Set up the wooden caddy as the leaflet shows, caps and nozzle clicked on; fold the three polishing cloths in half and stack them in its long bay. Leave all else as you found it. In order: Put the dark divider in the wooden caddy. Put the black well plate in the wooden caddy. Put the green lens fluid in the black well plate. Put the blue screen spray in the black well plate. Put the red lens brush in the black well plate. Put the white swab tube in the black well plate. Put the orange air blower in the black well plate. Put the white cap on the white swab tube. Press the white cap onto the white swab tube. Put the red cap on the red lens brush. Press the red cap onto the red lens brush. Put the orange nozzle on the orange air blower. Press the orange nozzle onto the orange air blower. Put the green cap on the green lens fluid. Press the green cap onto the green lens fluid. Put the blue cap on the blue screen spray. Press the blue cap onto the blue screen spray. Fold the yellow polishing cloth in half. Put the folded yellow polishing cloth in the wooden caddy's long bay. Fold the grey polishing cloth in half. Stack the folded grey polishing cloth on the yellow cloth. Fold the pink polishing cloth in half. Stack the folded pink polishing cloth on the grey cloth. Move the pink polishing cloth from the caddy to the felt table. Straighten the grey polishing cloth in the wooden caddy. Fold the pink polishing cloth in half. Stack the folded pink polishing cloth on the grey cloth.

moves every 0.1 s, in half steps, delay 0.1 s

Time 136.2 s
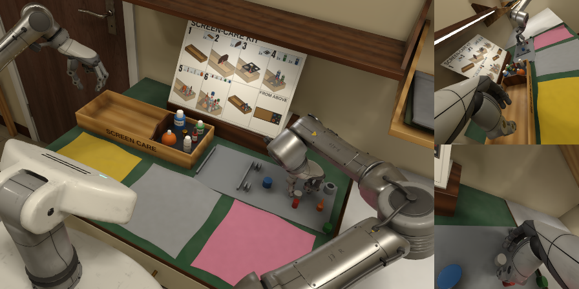C541 R581690427500600500593500538041t514522634i526579635m507580635r489544571e595614343 L415652487500600499401500487035t514475634i525424635m507424635r489457571e345641424

hold
R499502498
R499506498
R498512496
R498514496
R498510496
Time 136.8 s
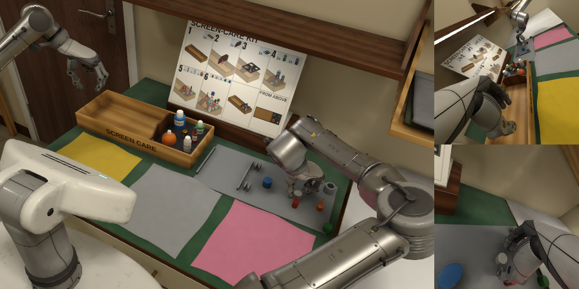C541 R580692427500600500593500538041t514522634i526579635m507580635r489544571e595615343 L415652487500600499401500487035t514475634i525424635m507424635r489457571e345641424

R499504498
hold
R501500497
hold
hold
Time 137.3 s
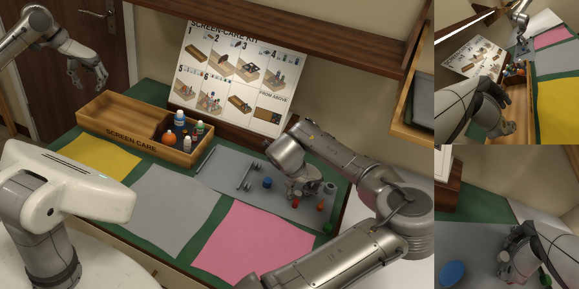C541 R580694427500600500593500538041t514522634i526579635m507580635r489544571e595616343 L415652487500600499401500487035t514475634i525424635m507424635r489457571e345641424

Rt500503500i500499500m500498500
Rt501506500i500496500m500495500
hold
Rt501505500i500496500m500495500
Rt501504500i500496500m500495500
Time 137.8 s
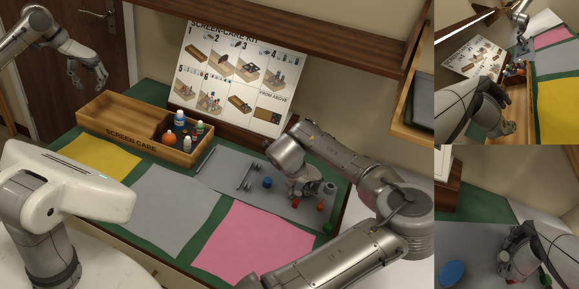C541 R580694427500600500593500538032t515528634i526576635m507575635r489544571e595616343 L415652487500600499401500487035t514475634i525424635m507424635r489457571e345641424

Rt501504500i500496500m500495500
Rt501504500i500496500m500495500
Rt501504500i500496500m500495500
Rt501504500i500496500m500495500
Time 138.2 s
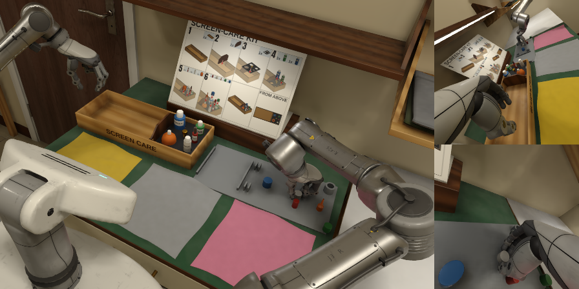C541 R580694427500600500593500538022t516532634i526571635m507569635r489544571e595616343 L415652487500600499401500487035t514475634i525424635m507424635r489457571e345641424

Rt501504500i500496500m500495500
Rt500499500i500501500m500495500
Rt500504499i499499500m500499499
Rt501509497i499496499m500497498r500500498
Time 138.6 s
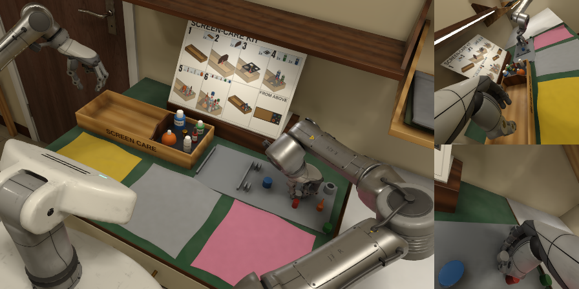C541 R580694427500600500593500538019t516533635i526570635m507565636r489544571e595616343 L415652487500600499401500487035t514475634i525424635m507424635r489457571e345641424

Rt501511497r500500497
Rt501508498r500500497
Rt500508498r500500497
Rt500508498i499495498m499496498r500500497
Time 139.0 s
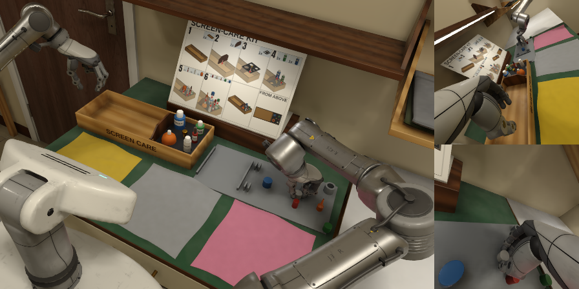C541 R580694427500600500593500538016t516535634i526569636m507565635r489544568e595616343 L415652487500600499401500487035t514475634i525424635m507424635r489457571e345641424

Rt500508497r500500497
Rt500509498r500500497
R499496498t500509498m500497499r500501497
R499484498t500509498r500501497
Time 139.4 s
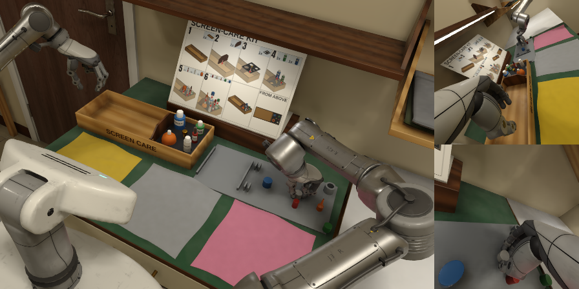C541 R580694427500600500593500538016t516535634i526569635m506565635r489544564e595616343 L415652487500600499401500487035t514475634i525424635m507424635r489457571e345641424

R499468498t500509497r500501497
R499452498t500510497i499494499r500501498
R496444500t500510497m500496498
R480444505t500510497r500502499
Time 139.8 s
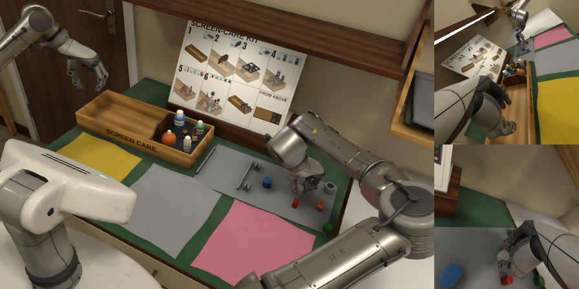C541 R580685427500600500593500538016t516535634i526569635m507565635r489545561e595612342 L415652487500600499401500487035t514475634i525424635m507424635r489457571e345641424

R464452512500502500500t500510497e479474525
R449460519t500510497i499493498
R440466523500504500500t500510497
R436468523t500511497
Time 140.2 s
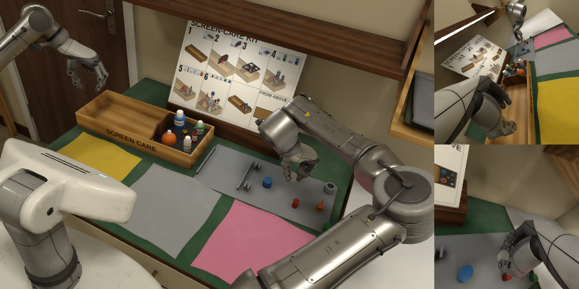C541 R572677430500600500593500537016t516535634i526569635m507565635r489547560e591608345 L415652487500600499401500487035t514475634i525424635m507424635r489457571e345641424

R437470522t500511497
R437468522500502500500t500511497
R437470522501504502500t500511497
R436470523t500511497
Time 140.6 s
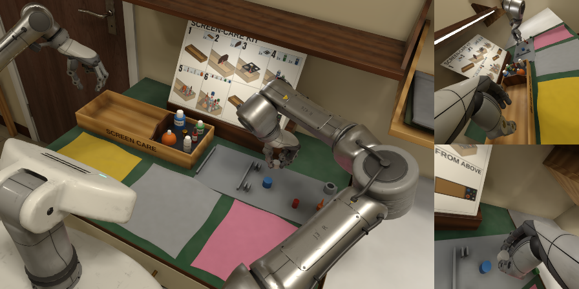C541 R558671435500600500594500535015t516535634i526569635m507565635r489547560e584605355 L415652487500600499401500487035t514475634i525424635m507424635r489457571e345641424

R437470522500502500500t500511497
R436476523500502500500t499511497
R436484523t499511497
R434492524t499511497
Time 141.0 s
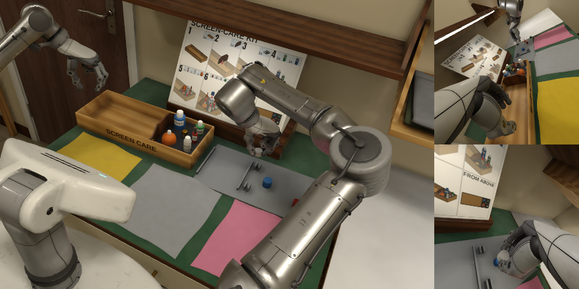C541 R543665442500600500594500533016t516535634i526569635m507565635r489547560e573602366 L415652487500600499401500487035t514475634i525424635m507424635r489457571e345641424

R432496524t499511497m500496499
R432498524t499511497
R432498524t499511497
R432498524t499511497
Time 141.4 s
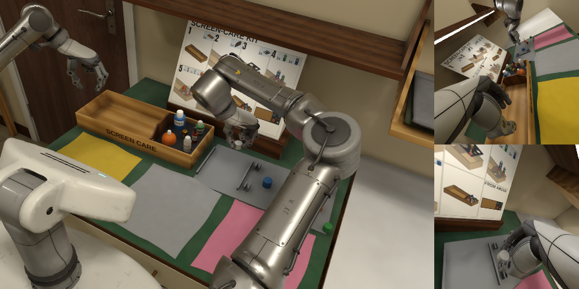C541 R528665447500600500594500533016t516535634i526569635m507565635r489547560e562602375 L415652487500600499401500487035t514475634i525424635m507424635r489457571e345641424

R432498524t499511497
R432498524t499511497
R432498524t499511497
R433498522t499511497
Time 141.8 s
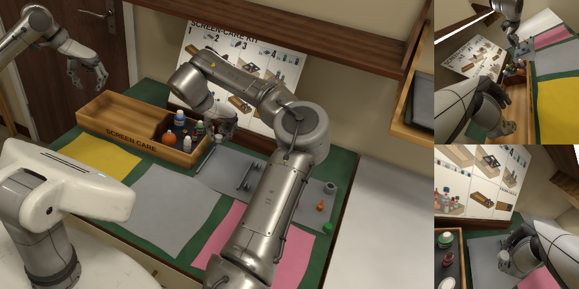C541 R514665453500600500594500533016t516535634i526569635m507565635r489547560e549603383 L415652487500600499401500487035t514475634i525424635m507424635r489457571e345641424

R431498523t499511497
R432498524t499511497
R434502524t499511497
R447508518t499511497
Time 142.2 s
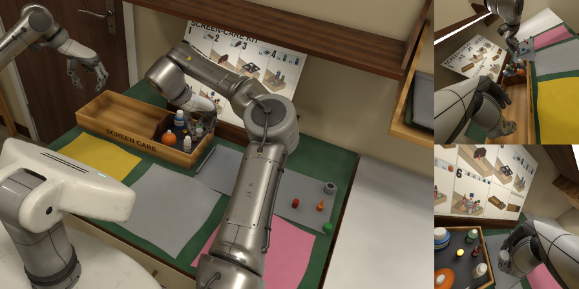C541 R499665459500600499594500533016t516535634i526569635m507565635r489547560e536605389 L415652487500600499401500487035t514475634i525424635m507424635r489457571e345641424

R466516511t499511497
R485520505t499511497
R497522499t498511497
Rt498511497
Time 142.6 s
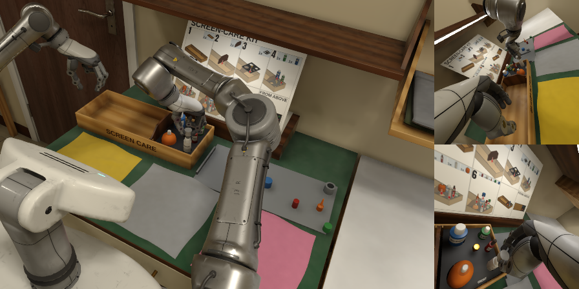C541 R494669461500600500594500533016t516535634i526569635m507565635r489547560e531607391 L415652487500600499401500487035t514475634i525424635m507424635r489457571e346641424

R501504497t498511497
Rt498511497i499493498
Rt498511497
Rt498511497
Rt498511497
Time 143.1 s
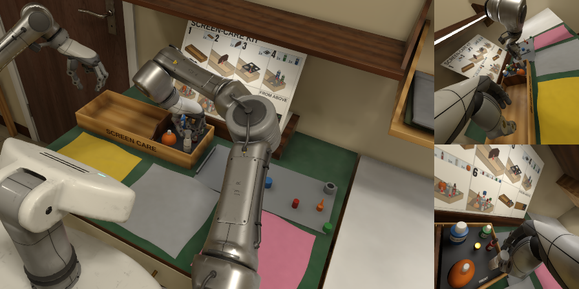C541 R494670461500600500594500533016t516535634i526569635m507565635r489547560e531608391 L415652487500600499401500487035t514475634i525424635m507424635r489457571e345641424

R502500495501500497500t498511497
R502502495502500495500t498511497
R500502496504500494500t498511497
R500504496t498511497
R499506494503500497500t498511497
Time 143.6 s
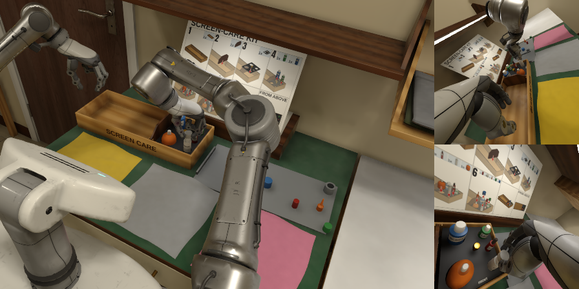C541 R494671461503600502594497533016t516535634i526569635m507565635r489547560e530607391 L415652487500600499401500487035t514475634i525424635m507424635r489457571e345641424

R500508496t498511497
R501510497t498511497
R501510497t498511497
R501506497t498511497
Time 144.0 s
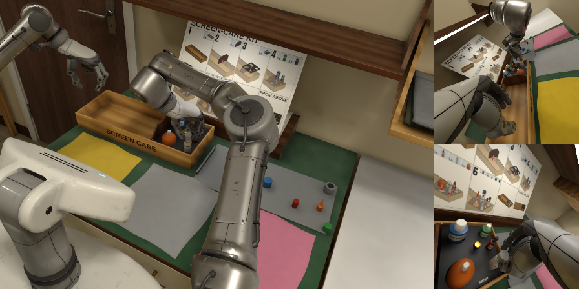C541 R494673460504600502594495533016t516535634i526569635m507565635r489547560e530608392 L415652487500600499401500487035t514475634i525424635m507424635r489457571e345641424

Rt498511497
Rt498511497
Rt498511497
Rt498511497
Rt498514495i499491497m500495498
R501500497t499524491i498486496m500490496r500499501
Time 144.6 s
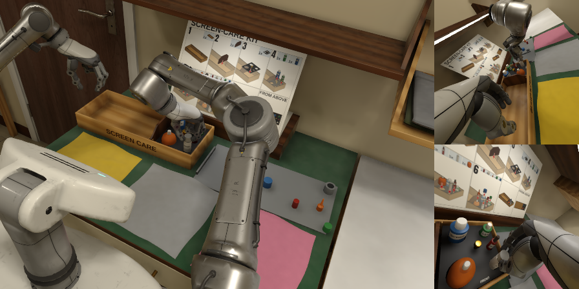C541 R494674460504600502594495533016t516535634i526569635m507565635r489547560e530609392 L415652487500600499401500487035t514475634i525424635m507424635r489457571e345641424

R501502497t500528488i498484494m499488494
R501504497t500529488i497483494m499487494
R503506497t500529488r500500499
R503508497t500528489
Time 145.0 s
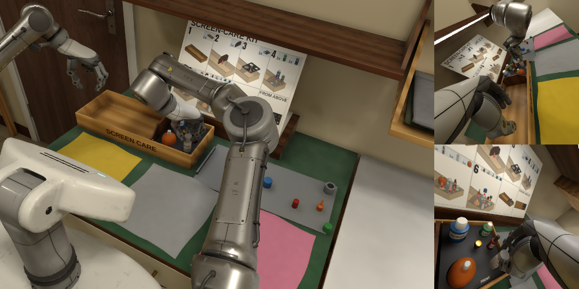C541 R494674460504600502594495533013t516537634i526569635m506564635r489546561e530609392 L415652487500600499401500487035t514475634i525424635m507424635r489457571e345641424

R503512497t500528488i497482494
R501512497t500528488
R501512497t500528488
Rt500528488
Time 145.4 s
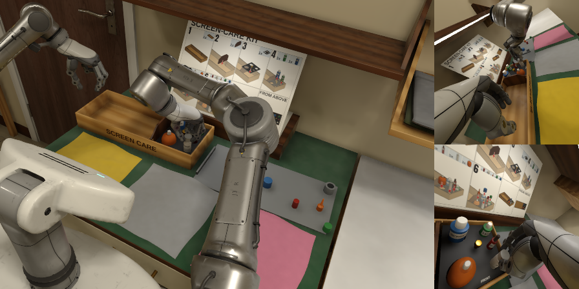C541 R494674460504600503594495533013t516537634i527568635m507564635r489546560e530609392 L415652487500600499401500487035t514475634i525424635m507424635r489457571e346641424

Rt500528488
Rt500528489
Rt500528489
Rt501533486i496480493m499486494
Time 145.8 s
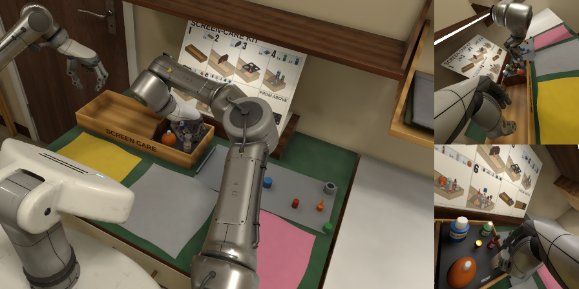C541 R494674460504600503594495533013t516537634i527568635m507564635r489546560e530609392 L415652487500600499401500487035t514475634i525424635m507424635r489457571e346641424

R504514498t502537482i495478491m499484492
R504518498t502537482
R503522497t502537482i496477491m500484492
R501524497t505538481i497479492m500482491
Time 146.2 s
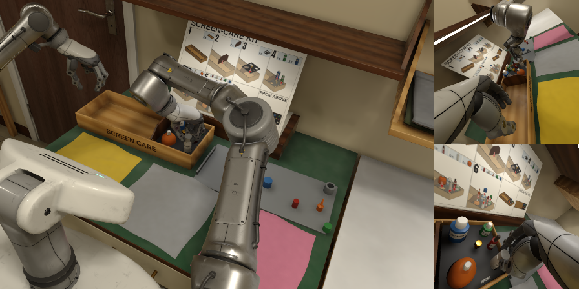C541 R494675460504600503594495533013t516537633i525569635m506563634r489546560e530609392 L415652487500600499401500487035t514475634i525424635m507424635r489457571e346641424

R501526497t505539480
R502526499t505539481
Rt505538481i496479492m496488495
Rt504534482i496475491m498496498
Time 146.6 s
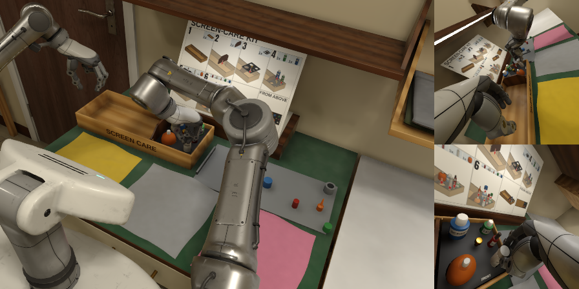C541 R494677460504600503594495533002t517542632i526570636m507551628r489546560e530611392 L415652487500600499401500487035t514475634i525424635m507424635r489457571e346641424

Rt504534482
Rt504533483m500496499
Rt503526488i497480493m500498499
R503504501t501509497i499493499m500499500
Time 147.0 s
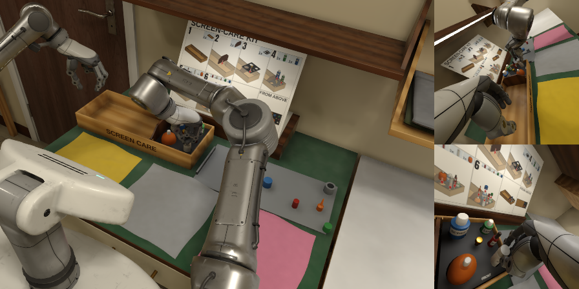C541 R494677460504600503594495533002t517542632i526572636m506549628r489546560e530611392 L415652487500600499401500487035t514475634i525424635m507424635r489457571e346641424

R503500501t500500499i499500500m500501500
R504500500t500499500i500500499m500502500
R504500500i500500499
Ri500500499m500502500
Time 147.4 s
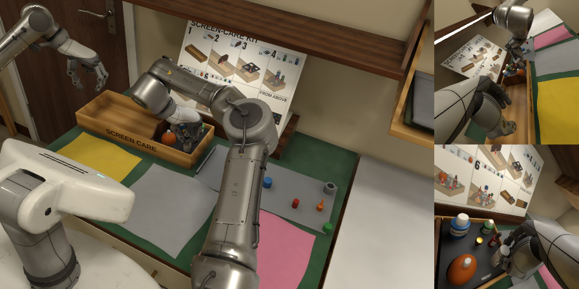C541 R494677460504600502594495533006t517540632i526574636m506550628r489546560e530610392 L415652487500600499401500487035t514475634i525424635m507424635r489457571e346641424

Rt500499499i500503500m500504500
Rt499492500i500506500m500512503r500499503
Rt497485501i500508500m500520506r500498506
Rt498488502i500505500m501519506r500497507
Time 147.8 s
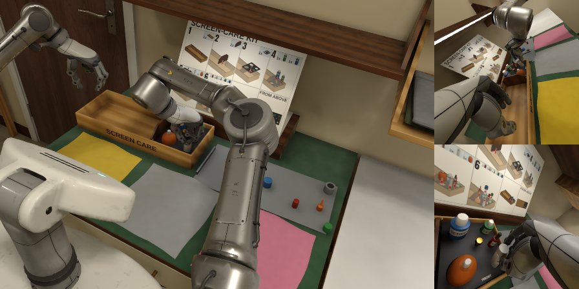C541 R494677460504600502594495533017t516535632i526578636m506558630r489545562e530610392 L415652487500600499401500487035t514475634i525424635m507424635r489457571e345641424

Ri500501500m501513504r500498507
Ri500497500m501506502r500500505
Ri500496500m500503501
Rt500499500r500500502
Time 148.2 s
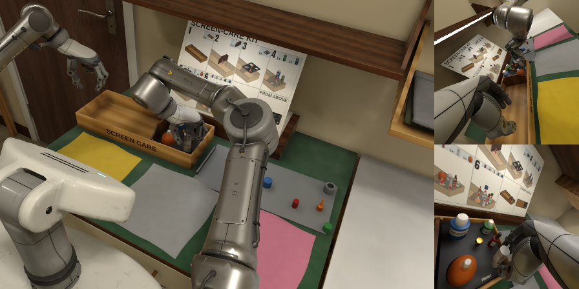C541 R494677460504600502594495533036t514525634i526580636m507575635r489543570e530610392 L415652487500600499401500487035t514475634i525424635m507424635r489457571e345641424

Ri500498500m500501500r500500501
Rm500501500
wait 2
R501492497
R502486499498500501500
R502478499497500503500
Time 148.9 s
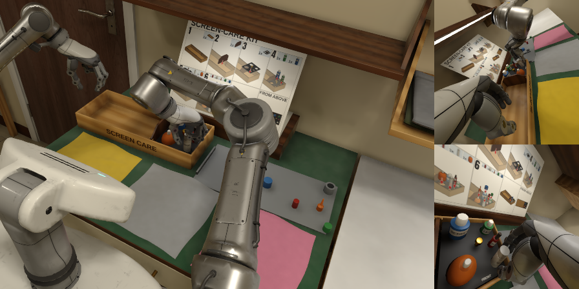C541 R494676460504600502594495533036t514525634i526577636m507577635r489544571e530610392 L415652487500600499401500487035t514475634i525424635m507424635r489457571e345641424

R500472500498500505500
R500470500
R502472499499500503500
R502478499497502503500
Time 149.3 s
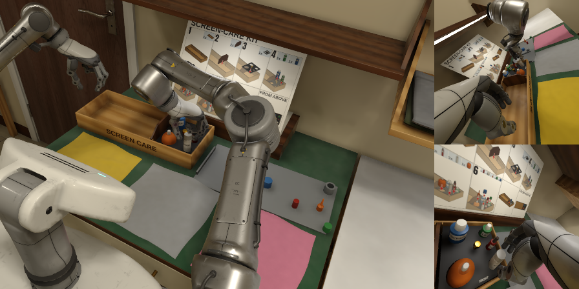C541 R494671461502600501594498533036t514525634i526577636m507577635r489544571e530607391 L415652487500600499401500487035t514475634i525424635m507424635r489457571e345641424

R502486499
hold
R501496497
hold
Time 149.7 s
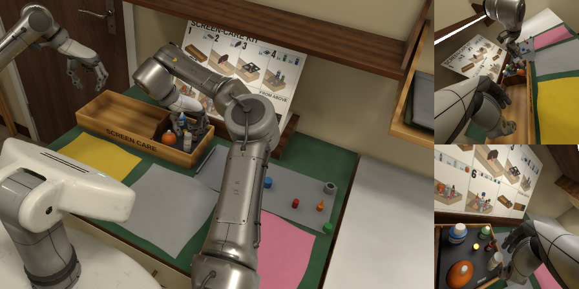C541 R494668461500600499595500532036t514525634i526577636m507577635r489544571e530607391 L415652487500600499401500487035t514475634i525424635m507424635r489457571e345641424

hold
R502500499500502500500
R501500502498506501500
R500502504496510502500
R501504506494512501500
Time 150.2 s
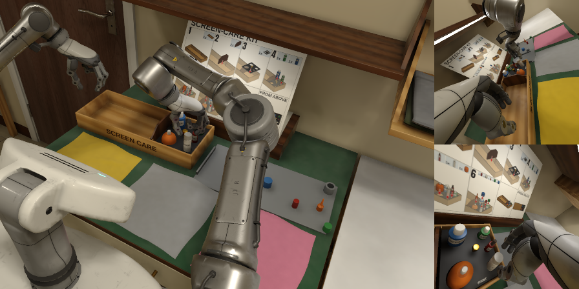C541 R494668462500600498596501529036t514525634i526577636m507577635r489544571e528608392 L415652487500600499401500487035t514475634i525424635m507424635r489457571e345641424

R502506505494512501500
R502508504494512501500
R501514502496508500500
R501520497498504501500
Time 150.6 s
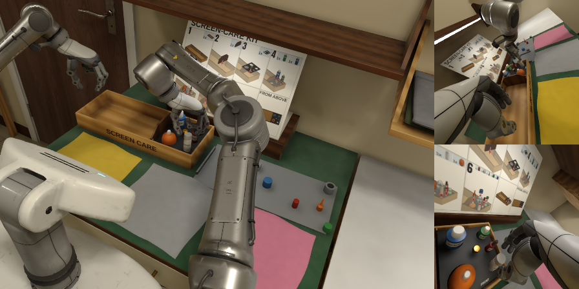C541 R494670463499600494598502521036t514525634i526577636m507577635r489544571e524611394 L415652487500600499401500487035t514475634i525424635m507424635r489457571e345641424

R502518495500502500500
R502512495
hold
hold
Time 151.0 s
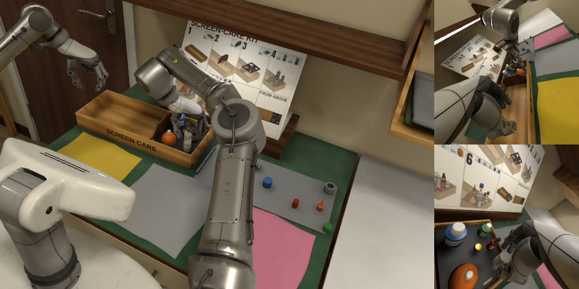C541 R494674463499600493598502520036t514525634i526577636m507577635r489544571e524613394 L415652487500600499401500487035t514475634i525424635m507424635r489457571e345641424

R501498497
hold
Rt500501500i500497500m500498500
Rt501504501i500494500m500495500
Ri500494500m500495500
Rt501504500i500494500m500495500
